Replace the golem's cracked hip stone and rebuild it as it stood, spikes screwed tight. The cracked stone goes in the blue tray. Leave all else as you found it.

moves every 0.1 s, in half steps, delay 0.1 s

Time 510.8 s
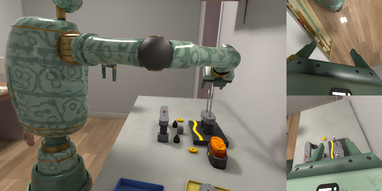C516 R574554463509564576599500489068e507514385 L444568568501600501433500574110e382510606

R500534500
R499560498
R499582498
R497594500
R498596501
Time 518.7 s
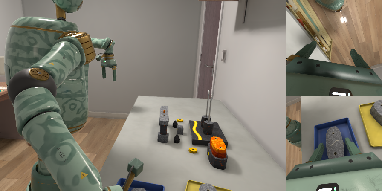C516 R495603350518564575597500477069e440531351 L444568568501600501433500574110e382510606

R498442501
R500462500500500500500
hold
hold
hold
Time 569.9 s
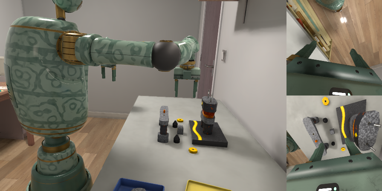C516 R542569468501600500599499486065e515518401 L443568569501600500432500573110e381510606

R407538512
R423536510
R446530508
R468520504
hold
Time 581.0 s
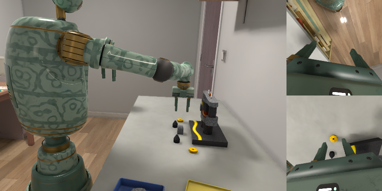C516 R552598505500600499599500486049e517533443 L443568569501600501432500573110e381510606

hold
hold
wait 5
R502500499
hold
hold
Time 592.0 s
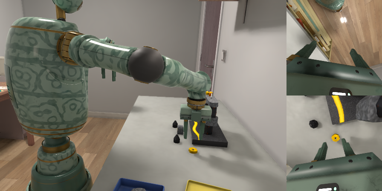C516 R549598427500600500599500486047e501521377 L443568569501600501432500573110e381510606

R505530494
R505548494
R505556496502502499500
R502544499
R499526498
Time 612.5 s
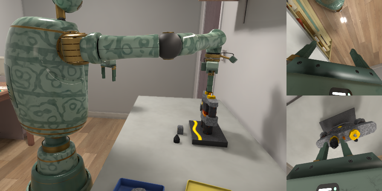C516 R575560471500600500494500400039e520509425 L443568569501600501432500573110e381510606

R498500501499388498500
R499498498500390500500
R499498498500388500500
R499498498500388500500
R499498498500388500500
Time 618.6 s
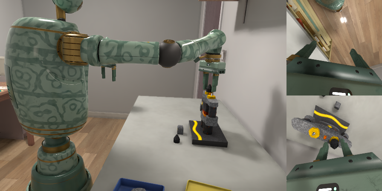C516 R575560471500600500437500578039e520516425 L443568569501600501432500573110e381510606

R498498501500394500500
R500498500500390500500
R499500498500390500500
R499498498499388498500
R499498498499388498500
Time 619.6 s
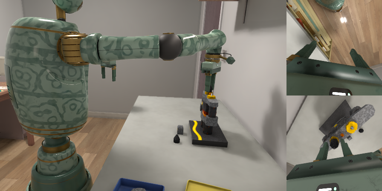C516 R575560471500600500455500410039e520510425 L443568569501600501432500573110e381510606

R497498500500388500500
R500498500500388500500
R500498500500388500500
R499498498500388500500
R499498498500388500500
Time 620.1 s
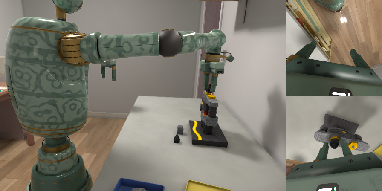C516 R575560472500600500544500410039e520508425 L443568569501600501432500573110e381510606

R500500500500390500500
R500498500500390500500
R500498500500388500500
R497498500499388498500
R497500500499388498500
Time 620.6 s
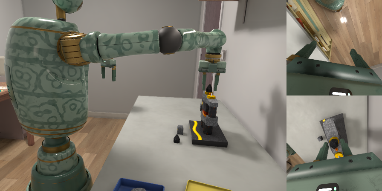C516 R575560471500600500600500500039e520505425 L443568569501600501432500573110e381510606

R500498500500388500500
R500498500500388500500
R499498498500390500500
R499500498500400500500
R500498500500414500500
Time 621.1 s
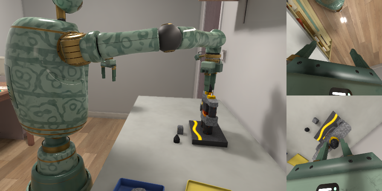C516 R575560471500600500555500583039e520503425 L443568569501600501432500573110e381510606

R498498501500448500500
hold
R499500498
hold
R499500498500500500484
hold
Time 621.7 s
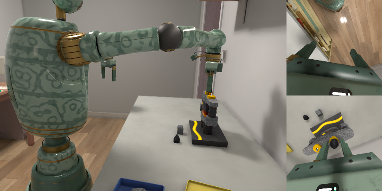C516 R575560471500600500535500594039e519503425 L443568569501600501432500573110e381510606

hold
hold
R499498498500506500500
R499498498500534500497
R500498500500568500500
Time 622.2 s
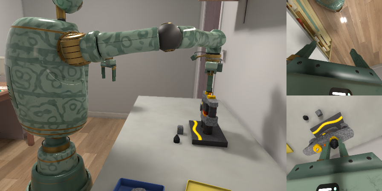C516 R575560471500600500543500590026e520503425 L443568569501600500432500573110e381510606

R499500498500592500500
R499500498500604500500
R499500498500612500500e502514499
R499500498500612500500
R499500498501612502500
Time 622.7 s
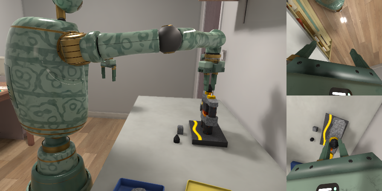C516 R575560472500600500598500519026e520506425 L443568569501600501432500573110e381510606

R499500498501612502500
R499500498500614500500
R499500498500612500500
R499500498500612500500
R497500500502612499500
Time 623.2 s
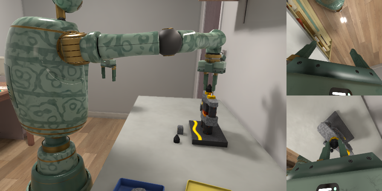C516 R575560471500600500575500434026e520507425 L443568569501600500432500573110e381510606

R497500500502612499500
R497500500501612502500
R497500500501612502500
R497500500501612502500
R497500500502612499500
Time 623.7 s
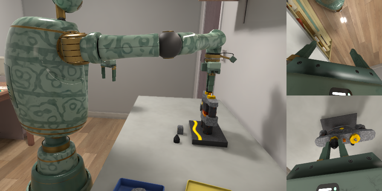C516 R575560471500600500473499404026e520509425 L443568569501600501432500573110e381510606

R497500500502612499500
R497500500503612500500
R497500500503612500500
R498500501503612500500
R498500501502612499500
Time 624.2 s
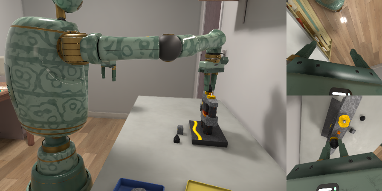C516 R575560471500600500407500462026e520511425 L443568569501600501432500573110e381510606

R498500501502612499500
R498500501502612499500
R498500501502612499500
R500500500502610499500e501518502
R500500500502600499500
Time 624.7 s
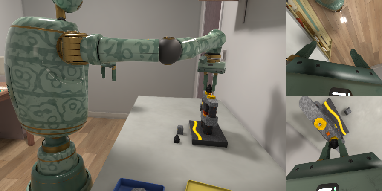C516 R575560471500600500425500566026e520515426 L443568569501600501432500573110e381510606

R500500500502586499500
R500500500502552499500
hold
hold
R500500500500500500500
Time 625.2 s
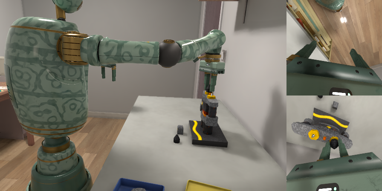C516 R575560471500600500458500591026e520517426 L443568569501600501432500573110e381510606

hold
hold
R500500500500500500514
hold
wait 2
R497498500502494499500
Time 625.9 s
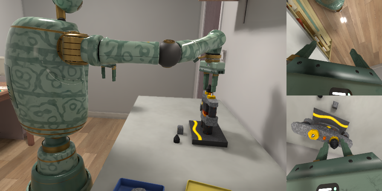C516 R575560471500600500458500591040e520517426 L443568569501600501432500573110e381510606

R499498498500466500500
R499498498500432500500
R500498500500408500500
R500498500500394500500
R500498500500388500500
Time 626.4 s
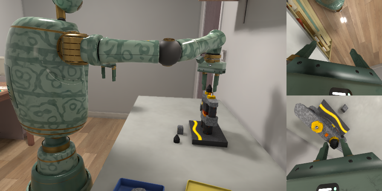C516 R575560471500600500413500549040e520514425 L443568569501600501432500573110e381510606

R497500500500388500500
R499498498499390498500
R499498498499388498500
R500498500500388500500
R500498500500388500500
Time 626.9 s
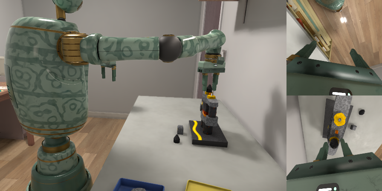C516 R575560471500600500412500452040e520511425 L443568569501600501432500573110e381510606

R500498500500388500500
R499498498500388500500
R499500498500388500500
R499498498500388500500
R498498501500388500500
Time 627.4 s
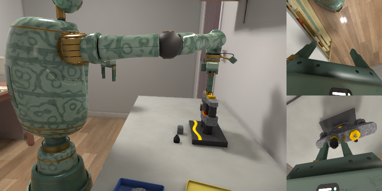C516 R575560471500600500495500400040e520509425 L443568569501600501432500573110e381510606

R498498501500388500500
R500500500499388498500
R499498498500388500500
R499498498500388500500
R500498500500388500500
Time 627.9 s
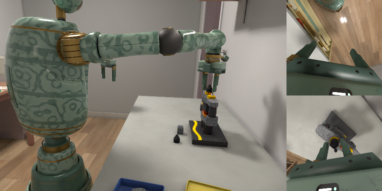C516 R575560471500600500583500444040e520506425 L443568569501600501432500573110e381510606

R500500500500388500500
R497500500500388500500
R497498500500390500500
R499498498500388500500
R500498500500388500500
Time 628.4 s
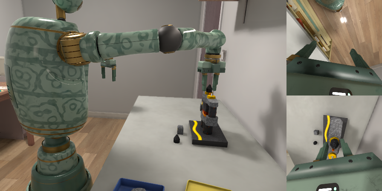C516 R575560471500600500592500540040e520504425 L443568569501600501432500573110e381510606

R500500500500390500500
R500498500500400500500
R499498498500414500500
R499498498500448500500
hold
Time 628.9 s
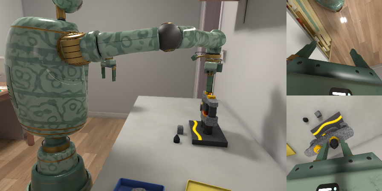C516 R575560471500600500535500594040e519503425 L443568569501600501432500573110e381510606

hold
R498500501500500500500
R498500501500500500484
hold
R499498498
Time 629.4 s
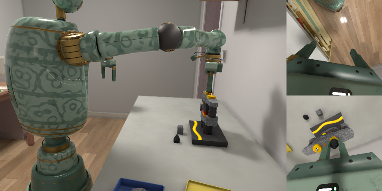C516 R575560471500600500534500594026e519503425 L443568569501600501432500573110e381510606

hold
R499498498500506500497
R499498498500534500500
R500498500500568500500
R500500500500594500500e500510500
R499500498500606500500
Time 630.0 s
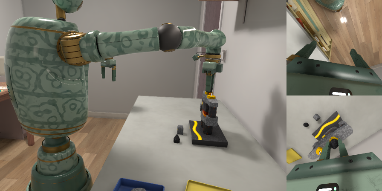C516 R575560472500600500570500572025e520504425 L443568569501600501432500573110e381510606

R499500498500612500500
R499500498500614500500
R499502498500614500500
R499502498500612500500
R499502498502612499500
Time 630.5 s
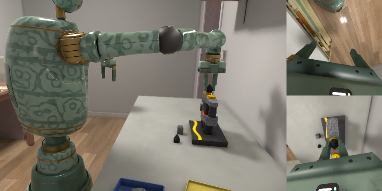C516 R575560472500600500598500479025e520506425 L443568569501600501432500573110e381510606

R499502498502614499500
R499504498500614500500
R497504500500612500500
R497504500500612500500
R497504500501612502500
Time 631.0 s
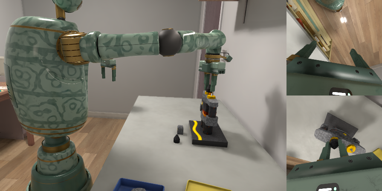C516 R575560471500600500542500409025e520507425 L443568569501600501432500573110e381510606

R497504500501612502500e500520497
R497504500500612500500
R497504500502614499500
R497504500503614500500
R497504500503614500500
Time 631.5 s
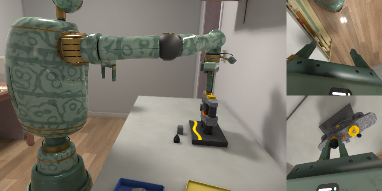C516 R575560471500600500436500423026e520511425 L443568569501600501432500573110e381510606

R497504500501612502500
R498504501501604502500
R498504501501588502500
R498504501500554500500
R498504501500522500500
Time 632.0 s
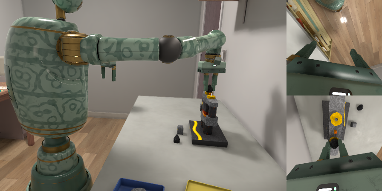C516 R575560471500600499400500492026e520513425 L443568569501600501432500573110e381510606

hold
hold
R498504501501524502500
R498504501503546500500
R498504501500558500500
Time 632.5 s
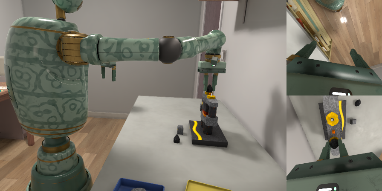C516 R575560471500600500400500509026e520514425 L443568569501600501432500573110e381510606

R498504501500556500500
R498504501501536502500
hold
hold
R498504501500526500500
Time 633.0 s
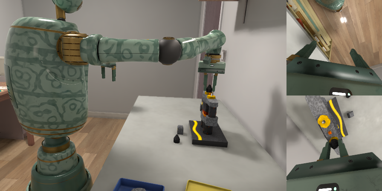C516 R575560471500600500406500533026e520514425 L443568569501600501432500573110e381510606

R498504501500548500500
R500504500501558502500
R500504500501556502500
R500502500501538502500
hold
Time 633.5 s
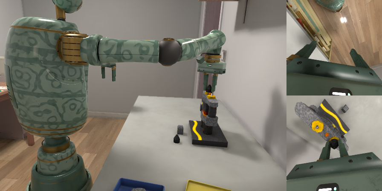C516 R575560471500600500426500567026e520515426 L443568569501600501432500573110e381510606

R500502500500506500500
hold
hold
R499502498500502500514
hold
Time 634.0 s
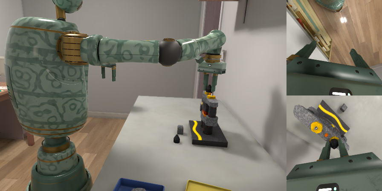C516 R575560471500600500427500569026e520515426 L443568569501600501432500573110e381510606

hold
R498500501
R498494501
R500466500
R499438498500494500500
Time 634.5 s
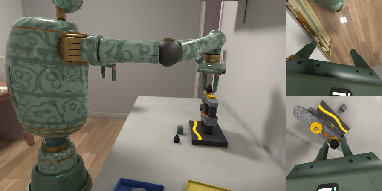C516 R575560471500600500428500569040e520516425 L443568569501600501432500573110e381510606

R491434494500470500500
R482446489500440500500
R478468484500414500500
R474486482500400500500
R474500482500392500500
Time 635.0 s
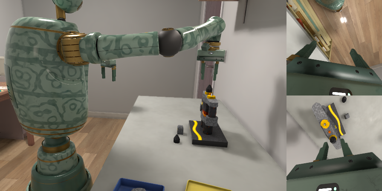C516 R572547469500600500404500528040e520507422 L443568569501600501432500573110e381510606

R471504481500392500500
R471510481500392500500
R473512480498392501500
R474514482497392500500
R473516483500394500500
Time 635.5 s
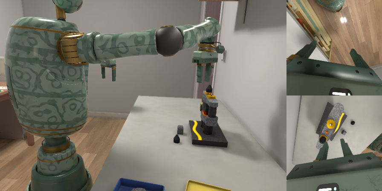C516 R565549464500600500424500435040e518506412 L443568569501600500432500573110e381510606

R473518483500394500500
R473520480500392500500
R473522480500392500500
R473524483500392500500
R473526483498392501500
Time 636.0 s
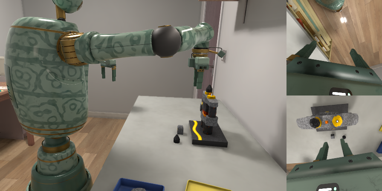C516 R558555460500600500511500401040e515506402 L443568569501600500432500573110e381510606

R474526482498392501500
R473528480500392500500
R471530481500392500500
R473532483500392500500
R474534482500392500500
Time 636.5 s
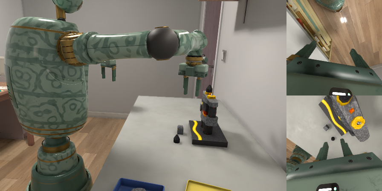C516 R550564455500600500593500464040e512508393 L443568569501600501432500573110e381510606

R474536482500392500500
R471540481498392501500
R471544481498394501500
R474548482500392500500
R474552482500392500500
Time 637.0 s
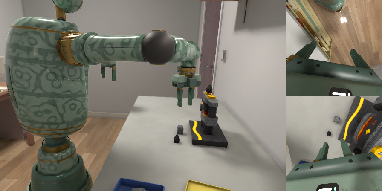C516 R543575450500600500582500557040e509511387 L443568569501600500432500573110e381510606

R474560482500392500500
R475574483500398500500
R476584485500410500500
R483572490500440500500
R491552494500470500500
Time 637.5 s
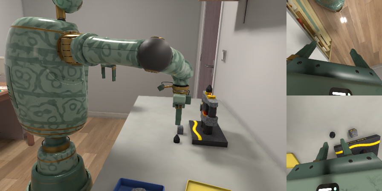C516 R537594446500600500513500599040e507516384 L443568569501600501432500573110e381510606

R497524500
R500508500
hold
R499498498
hold
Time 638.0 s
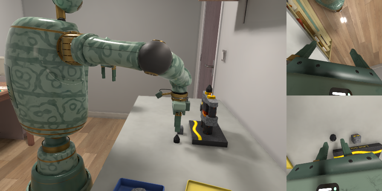C516 R537597446500600500510500600040e507517385 L443568569501600501432500573110e381510606

hold
hold
R499506496500492500500
R501518492500486500500
R500544493500488500500e506508511
R499564496e510512517
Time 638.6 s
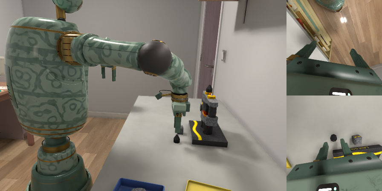C516 R537600445500600500504500600040e507518385 L443568569501600501432500573110e381510606

R499554498500498500500
R500530500
R500510500
hold
hold
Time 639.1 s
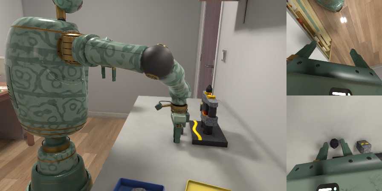C516 R537610445500600500502500600040e509520388 L443568569501600501432500573110e381510606

R500498500500500500481
hold
hold
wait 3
R500500500500500500492
hold
